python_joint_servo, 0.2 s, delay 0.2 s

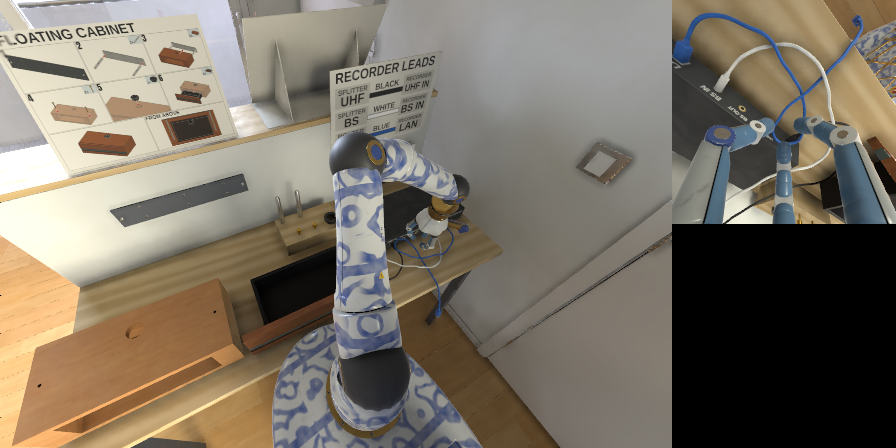R joints 22 51 -58 106 -115 -56 -29, 299 -422 890, 17 -5 -98, -11 99 -7, 27, tips 0 -21 146, 19 11 147, -18 10 147. Torso joints 545. Base. Camera 5 107 1567, 55 -37 -75, -55 -83 0
arm.servo_j([0.391, 0.890, -1.017, 1.848, -2.001, -0.978, -0.498])
arm.gripper.move(0.027)
arm.move_thumb(0.000, -0.021, 0.146)
arm.move_index(0.019, 0.011, 0.147)
arm.move_middle(-0.018, 0.010, 0.147)
torso.move(0.545)
base.move(0.000, 0.000, 0.000)

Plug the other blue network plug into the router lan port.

arm.servo_j([0.401, 0.937, -1.004, 1.833, -1.980, -0.994, -0.380])
arm.move_thumb(0.000, -0.022, 0.147)
arm.move_middle(-0.018, 0.011, 0.147)
